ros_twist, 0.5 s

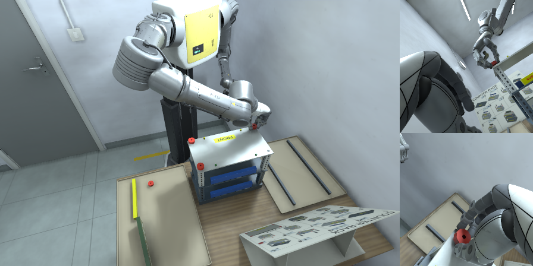R 537 -130 275, -1 1 -100, 31 95 1, 17, tips 16 33 134, 27 68 135, 7 66 135, -11 47 60. L 370 81 163, 74 -52 -42, -34 24 -91, 19, tips 12 -8 134, 22 -42 120, 5 -43 116, -11 -41 115. Base. Camera 825 -733 871, -50 50 -71, 72 70 -2

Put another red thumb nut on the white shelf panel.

right_twist: {linear: {x: -0.003, y: 0.000, z: 0.004}, angular: {x: -0.01, y: 0.00, z: 0.33}}
right_gripper: {position: 0.020}
right_thumb: {thumb_x: 0.008, thumb_y: -0.040, thumb_z: 0.014}
right_index: {index_x: 0.005, index_y: 0.024, index_z: 0.007}
right_middle: {middle_x: 0.001, middle_y: 0.016, middle_z: 0.005}
right_ring: {ring_x: 0.000, ring_y: 0.000, ring_z: 0.000}
left_twist: {linear: {x: 0.000, y: 0.000, z: 0.000}, angular: {x: 0.00, y: 0.00, z: 0.00}}
left_gripper: {position: 0.019}
left_thumb: {thumb_x: 0.000, thumb_y: 0.000, thumb_z: 0.000}
left_index: {index_x: 0.000, index_y: 0.000, index_z: 0.000}
left_middle: {middle_x: 0.000, middle_y: 0.000, middle_z: 0.000}
left_ring: {ring_x: 0.000, ring_y: 0.000, ring_z: 0.000}
cmd_vel: {linear: {x: 0.000, y: 0.000}, angular: {z: 0.000}}
